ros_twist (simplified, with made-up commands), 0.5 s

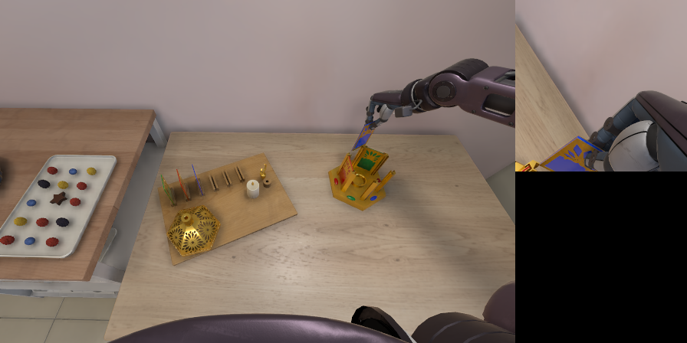R 541 -294 222, 0 2 -100, 94 34 0, 0, tips 12 32 105, 20 42 106, 5 45 104, -8 36 47, -18 35 43. Base. Head 0 56. Camera 122 -3 626, 56 0 -83, 0 -100 0

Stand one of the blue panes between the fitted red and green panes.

twist: {linear: {x: -0.001, y: 0.000, z: -0.025}, angular: {x: 0.02, y: -0.02, z: 0.03}}
gripper: {position: 0.000}
thumb: {thumb_x: 0.000, thumb_y: 0.000, thumb_z: 0.000}
index: {index_x: 0.000, index_y: 0.000, index_z: 0.000}
middle: {middle_x: 0.000, middle_y: 0.000, middle_z: 0.000}
ring: {ring_x: 0.000, ring_y: 0.000, ring_z: 0.000}
little: {little_x: 0.000, little_y: 0.000, little_z: 0.000}
cmd_vel: {linear: {x: 0.000, y: 0.000}, angular: {z: 0.000}}
head: {pan: 0.00, tilt: 0.00}
